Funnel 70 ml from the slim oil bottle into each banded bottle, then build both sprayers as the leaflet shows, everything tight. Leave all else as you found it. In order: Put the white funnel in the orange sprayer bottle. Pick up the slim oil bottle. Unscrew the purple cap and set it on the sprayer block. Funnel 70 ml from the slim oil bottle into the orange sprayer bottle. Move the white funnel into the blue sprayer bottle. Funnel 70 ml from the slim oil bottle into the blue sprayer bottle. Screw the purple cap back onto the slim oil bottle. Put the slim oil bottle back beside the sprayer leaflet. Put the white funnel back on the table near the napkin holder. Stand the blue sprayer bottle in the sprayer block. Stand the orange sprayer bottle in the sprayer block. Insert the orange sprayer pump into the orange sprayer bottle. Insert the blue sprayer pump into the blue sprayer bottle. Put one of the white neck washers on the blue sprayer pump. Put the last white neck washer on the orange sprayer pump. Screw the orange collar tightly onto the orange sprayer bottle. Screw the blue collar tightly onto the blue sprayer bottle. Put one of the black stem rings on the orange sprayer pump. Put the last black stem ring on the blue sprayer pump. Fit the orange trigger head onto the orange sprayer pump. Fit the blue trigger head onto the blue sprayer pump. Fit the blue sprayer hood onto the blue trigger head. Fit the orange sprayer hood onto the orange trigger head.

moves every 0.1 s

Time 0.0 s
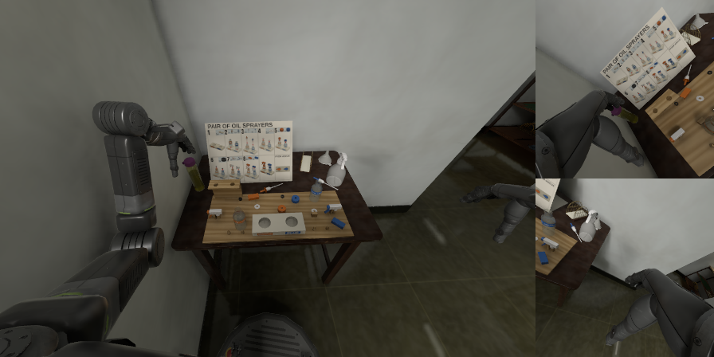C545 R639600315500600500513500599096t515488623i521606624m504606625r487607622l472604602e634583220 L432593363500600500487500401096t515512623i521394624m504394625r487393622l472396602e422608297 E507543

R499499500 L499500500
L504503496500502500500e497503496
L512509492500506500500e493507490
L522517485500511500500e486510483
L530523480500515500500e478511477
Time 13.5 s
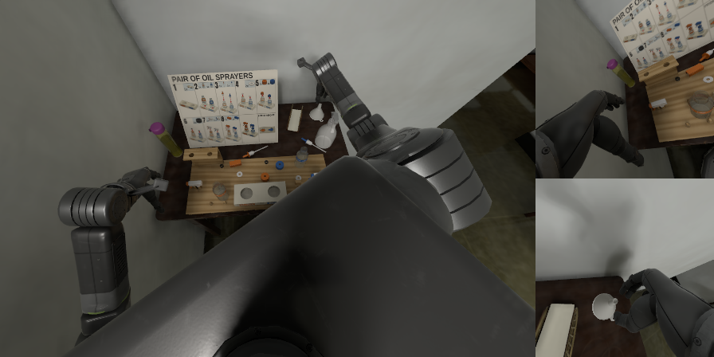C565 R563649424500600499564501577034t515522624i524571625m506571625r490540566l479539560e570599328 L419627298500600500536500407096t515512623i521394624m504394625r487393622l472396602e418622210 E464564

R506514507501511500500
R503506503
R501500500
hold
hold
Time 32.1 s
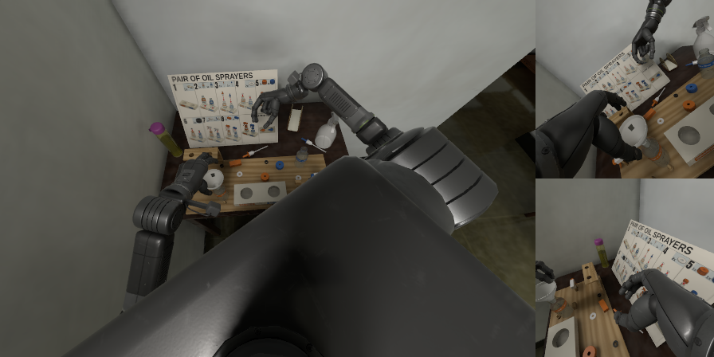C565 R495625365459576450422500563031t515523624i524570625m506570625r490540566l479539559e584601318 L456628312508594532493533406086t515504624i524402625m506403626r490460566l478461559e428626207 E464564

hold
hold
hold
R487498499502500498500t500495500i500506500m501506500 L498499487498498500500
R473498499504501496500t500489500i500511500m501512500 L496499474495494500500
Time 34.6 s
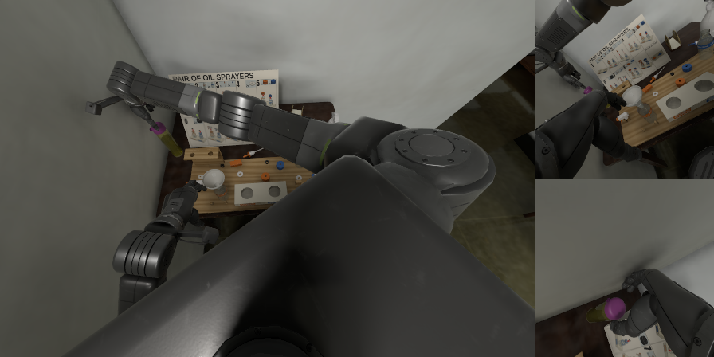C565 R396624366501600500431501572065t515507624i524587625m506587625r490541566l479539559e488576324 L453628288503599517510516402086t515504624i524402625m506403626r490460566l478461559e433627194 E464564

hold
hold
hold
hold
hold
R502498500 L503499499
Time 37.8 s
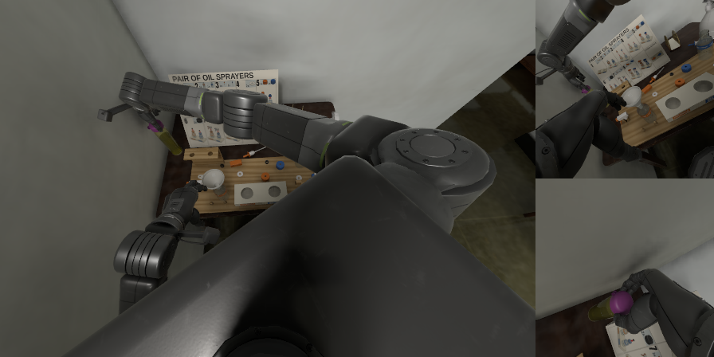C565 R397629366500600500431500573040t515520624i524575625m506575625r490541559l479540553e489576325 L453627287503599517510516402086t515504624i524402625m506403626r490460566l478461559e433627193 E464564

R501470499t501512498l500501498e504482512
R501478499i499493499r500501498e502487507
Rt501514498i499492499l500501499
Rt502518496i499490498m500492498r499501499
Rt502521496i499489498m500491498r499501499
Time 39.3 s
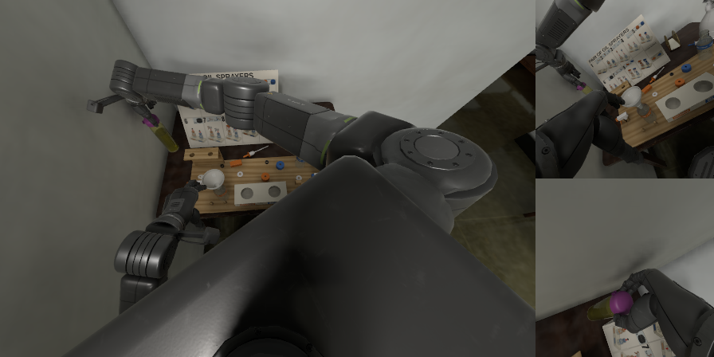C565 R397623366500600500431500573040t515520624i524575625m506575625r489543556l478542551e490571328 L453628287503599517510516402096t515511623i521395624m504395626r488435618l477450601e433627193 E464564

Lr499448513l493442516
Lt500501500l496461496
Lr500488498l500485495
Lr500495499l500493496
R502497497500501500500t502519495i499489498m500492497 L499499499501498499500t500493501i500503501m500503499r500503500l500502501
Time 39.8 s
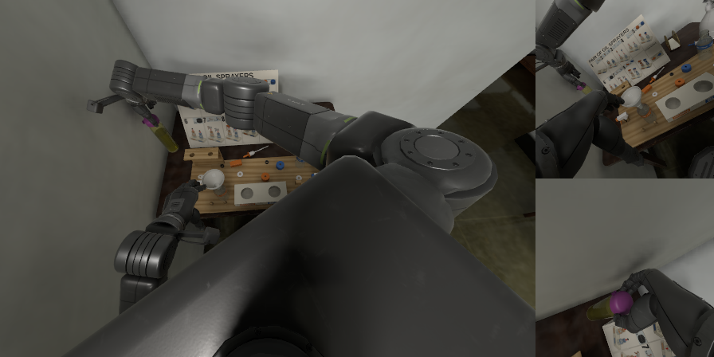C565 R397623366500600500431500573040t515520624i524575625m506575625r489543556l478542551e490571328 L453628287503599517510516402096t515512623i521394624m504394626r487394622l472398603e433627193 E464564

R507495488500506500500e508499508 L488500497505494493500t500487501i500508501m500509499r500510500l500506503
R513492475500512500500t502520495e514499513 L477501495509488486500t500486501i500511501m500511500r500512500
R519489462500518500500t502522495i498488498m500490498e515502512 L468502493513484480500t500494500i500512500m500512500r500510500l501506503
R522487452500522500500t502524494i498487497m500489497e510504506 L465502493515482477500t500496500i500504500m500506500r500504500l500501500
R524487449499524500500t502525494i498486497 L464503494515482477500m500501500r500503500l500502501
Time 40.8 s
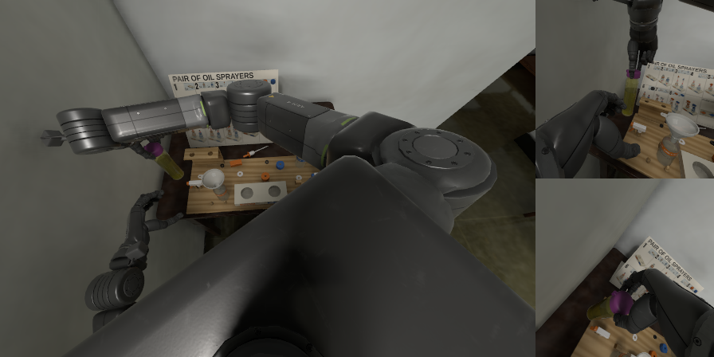C565 R416613326500600499492500600040t515520624i524575625m506575625r489543556l478542551e492574330 L427630289539564567572524435072t515496624i521409625m504410625r488409622l472408608e443619166 E464564

R520497459500520499500t502521495e484486491 L483508517514482477500
R515505470500515499500e487488492 L485509521515482477500
R509506484499509499500t501519496i499489498m500491498e492492495 L486509523515481477500
Rm500492498 L488509523514482478500
Rt501518496 L490509523513483479500
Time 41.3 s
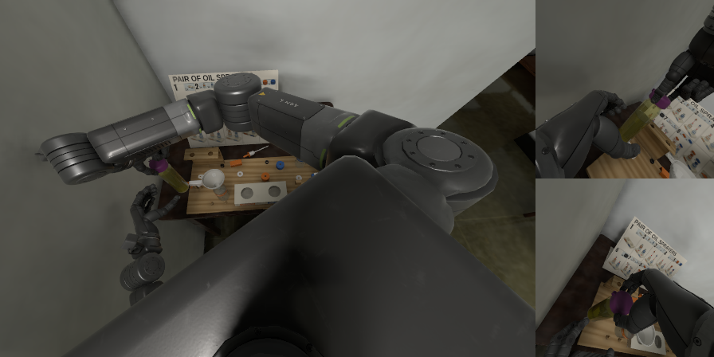C565 R420615316500600499510501599040t514520624i524575625m506575625r489543556l478542551e488569327 L419634300533529590593503465072t515496624i521409625m504410625r488409622l472408608e461625178 E464564

L492507519511486482500
Rt502517496i498490498 L495504511507491489500
hold
L500499501
Rt502519496i499489498 L501499500
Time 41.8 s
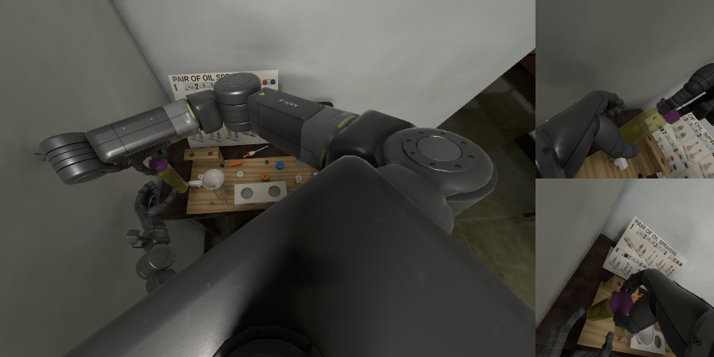C565 R420615316501600499510501599040t515520624i523575625m506575625r489543556l478542551e487569327 L417635304526517595596493475072t515496624i521409625m504410625r488409622l472408608e469626186 E464564

Rt502522495i499488498m500491497
Rm500490497
hold
R501499501 L501499501
hold
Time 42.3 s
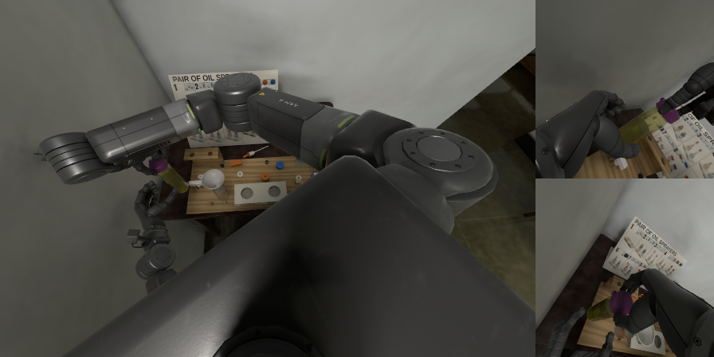C565 R420615316500600499510501599040t515520624i524575625m507575625r489543556l478542551e487569327 L417635304526518595596493475072t515496624i521409625m504410625r488409622l472408608e469626186 E464564

hold
hold
Rt501520496m500491498 L505499512499500500500
L508498524e507504524
L511498535499500500500e505505531
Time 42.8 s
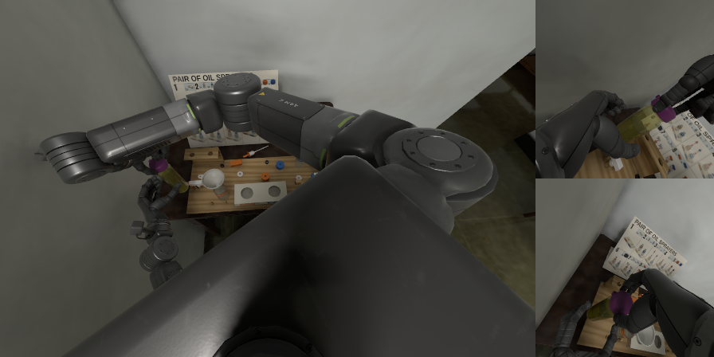C565 R420615316501600499510501599040t515520624i524575625m507575625r489543556l478542551e487569327 L418635310526518595596493475072t515496624i521409625m504410625r488409622l472408608e470627191 E464564

L511499535e500505529
Rt502519496i499490498m500493498 L508499524499500500500e493503517
R501498500t502518496 Le485503501
Rt502517496i499491498 Le479502491
L500499499e478502490
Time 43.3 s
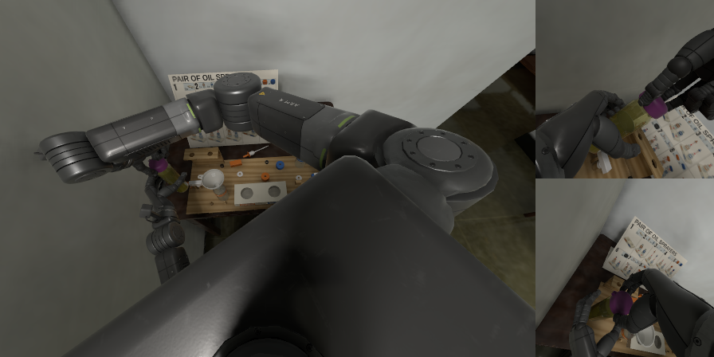C565 R420615316501600499510501599040t515520624i524575625m507575625r489543556l478542551e488569327 L421635318526519595596492475072t515496624i521409625m504410625r488409622l472408608e466629196 E464564

Rm499494498 Le478501491
Rt501518496i498490498m499493498 Le477501492
Rt501521496i498488498m500491498 Le476501491
Rt502522495 Le476500492
Rt502523494i499487497m500490497 Le474499493
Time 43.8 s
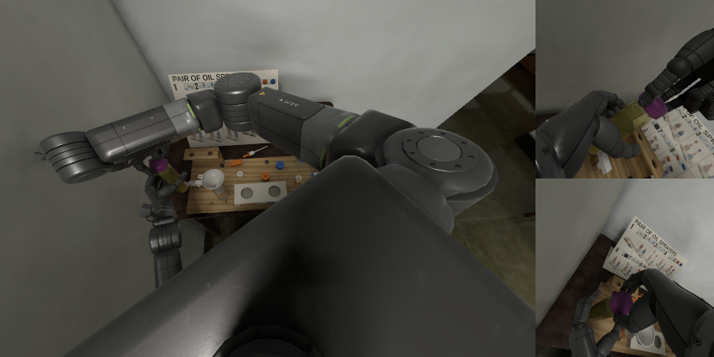C565 R420615316501600499510501599040t515520624i523575625m507575626r489543556l478542551e488569327 L421635318526519595596493475072t515496624i521409625m504410625r488409622l472408608e455629192 E464564

Rt502522494 Le473498493
Rt501520495i499488497m500491497 Le470497493
Rt501519496i499489498m500492498 Le467495494
L502499503t500496500i500504500m500504500r500504500l500506501e469495499
Rt502520495 L505499511t500495500i500505500m500505500r500505500
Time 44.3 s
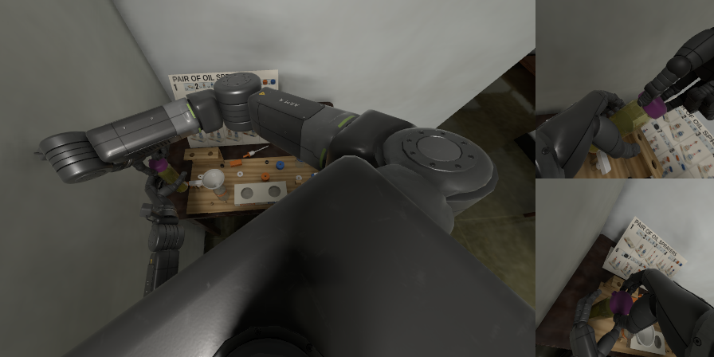C565 R420615316501600499510501599040t515520624i524575625m506575625r489543556l478542551e488569327 L421635319526519595597493475068t515495624i521412625m504412625r488411622l472412609e441628190 E464564

L507500519t500495500i500505500m500505500r500505500
L507499521t500498500i500501500m500501500r500504500
L506499517t500487500i500506500m500503500
L504499509t500499500i500501500m499500500
Lt500489499i500507500m500504500
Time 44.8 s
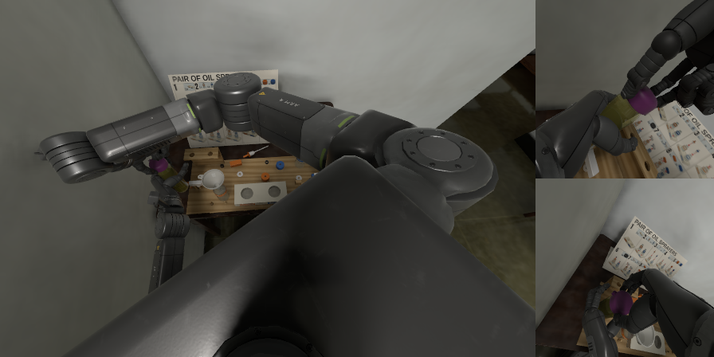C565 R420615316501600499510501599040t515520624i524575625m506575625r489543556l478542551e488569327 L423635326526519595596492475054t515486624i521417625m504416625r488416622l472414609e441629197 E464564

Lt500505500i500499500m500501500
Lt500498500i500503500m500503500r500504500l500504500
Lt500497500i500505500m500505500r500505500l500505500
Lt500496500i500505500r500505500l500505500
Lt500496500i500505500m500505500r500505500l500505500
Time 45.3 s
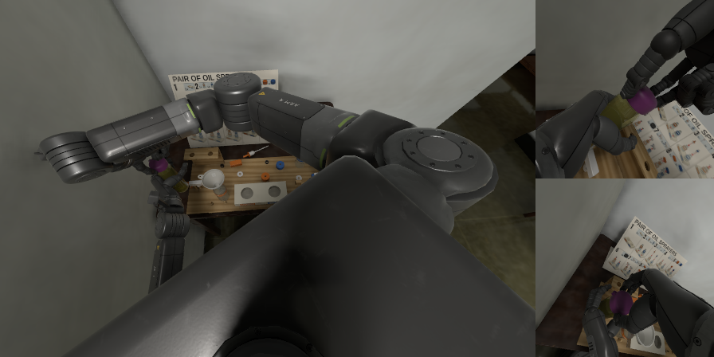C565 R420615316501600499510501599040t515520624i524575625m506575625r489543556l478542551e488569327 L423635326526519595596492475044t515482624i521423626m504422625r488421622l472420609e441629197 E464564

Lt500497500i500505500m500505500r500505500l500505500
Lt500497500i500506500m500505500r500505500l500505500
Lt500497500i500506500m500505500r500505500l500505500
Lt500496500i500506500m500505500r500505500l500505500
Li500506500m500505500r500505500l500505500
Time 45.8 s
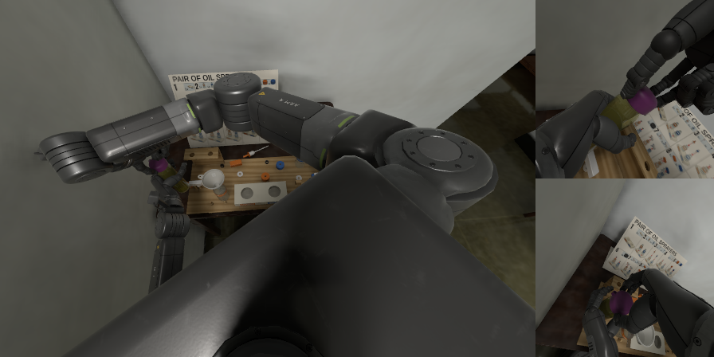C565 R420615316501600499510501599040t515520624i524575625m506575625r489543556l478542551e488569327 L423635326526519595596492475031t516477624i521432626m504430625r488429622l472428609e441629197 E464564

Lt499496500i500506500m500505500r500505500l500505500
Lt499496500i500506500m500505500r500505500l500505500
Lt500496500i500506500m500505500r500505500l501500500
Lt500501500i500506500m500505500r500505500
Li500506500m500505500r500505500
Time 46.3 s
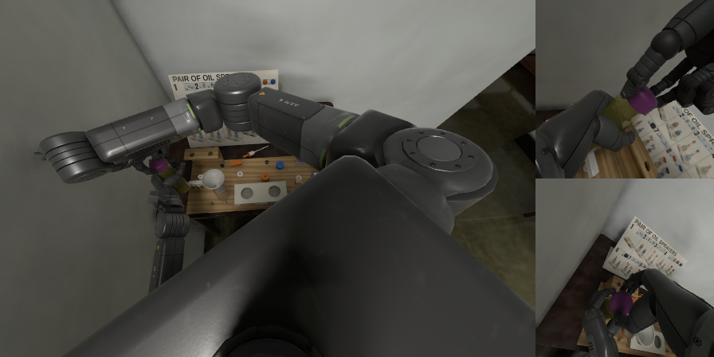C565 R420615316501600499510501599040t515520624i524575625m506575625r489543556l478542551e488569327 L423635326526519595596493475020t515474624i521441626m504437625r488437622l473430609e441629197 E464564

Li500501500m500505500r500506500
Lm500505500r500506500
Lm500505500r500506500
Lm500505500r500506500
Lm500505500r500506500
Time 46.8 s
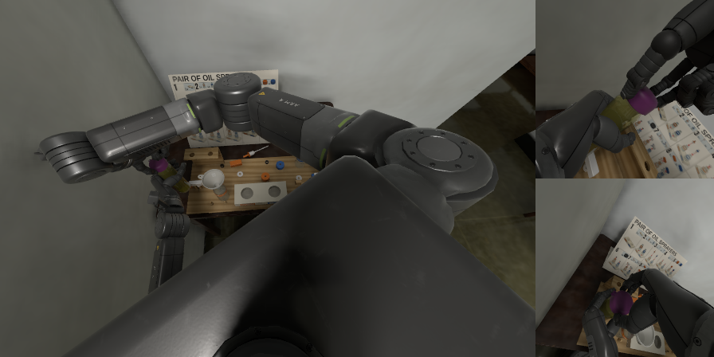C565 R420615316501600499510501599040t515520624i524575625m506575625r489543556l478542551e488569327 L423635326526519595596492475018t515476624i521441626m504445625r488446622l473430609e441629197 E464564

Lm500505500
Lt501488498i500507498m500502499
Lt503473492i499515495m500504497l500501500
Lt504463484i499521491m501506495r501505498
Lt503470486i499518491m501506496r501507496l500502500
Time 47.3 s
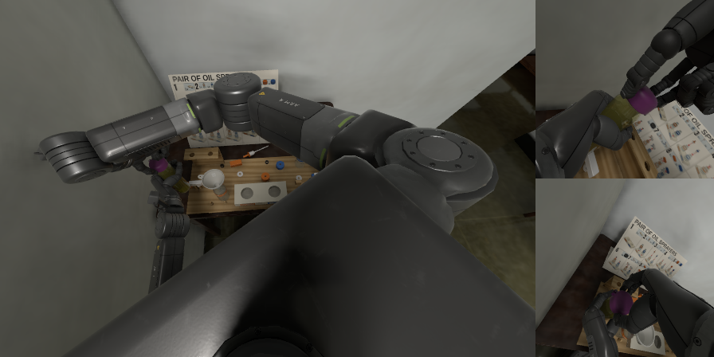C565 R420615316501600499510501599040t515520624i524575625m506575625r489543556l478542551e488569327 L423635326526519595596492475000t517460620i524449623m505453622r488449622l473430609e441629197 E464564

Lt502477491r501509495
Lt502480492i497512494l500502500
Ri498488498 Li502512495r501503499l500502500
hold
hold
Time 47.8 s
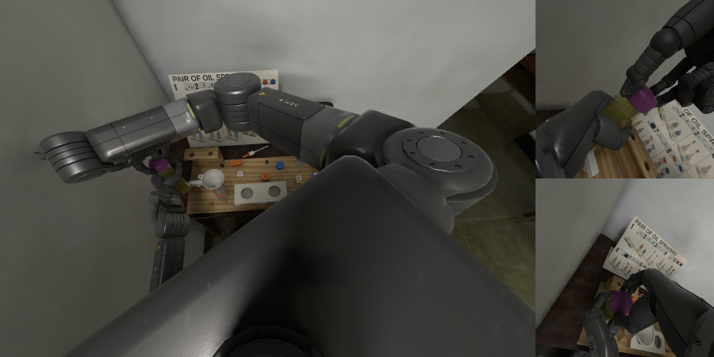C565 R420615316501600499510501599040t516520624i524575625m506575625r489543556l478542551e488569327 L423635326526519595597493475000t516460620i521449622m505454621r489452620l473432609e441629198 E464564

R502499500t500514498i499492499m500494499
Rt500503500i500498500m500499500
Rt500499500i500501500m500501500
R501499500t500499500i500501500m500502500 Lt501480492i499513495r500504498l500502500
Rt500499500i500502500m500502500
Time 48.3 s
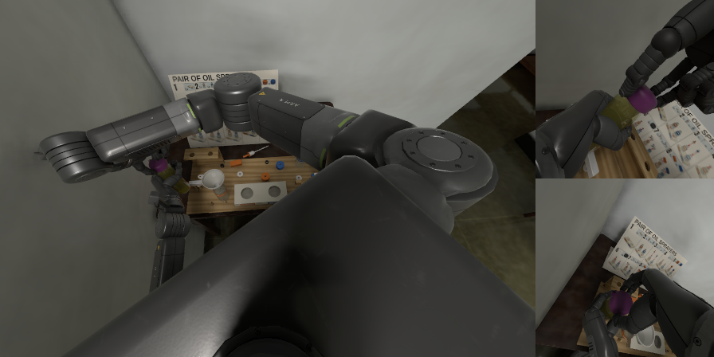C565 R420615316501600499510501599044t516518624i524577626m506577626r489543556l478542551e488569327 L423635326526519595597493475000t516461620i524450622m505454621r488453619l473433609e441629197 E464564

Rt500498500i500503500m500503500 Li498511495
Rt500493500i500507500m500506500r500499502l500499501
Rt499487500i500510500m500510500r501497503l501497503
Rt499490500i500507500r500498506l501498505 Li497510496r501502499l501502499
Rt499495500r500499504l501499503
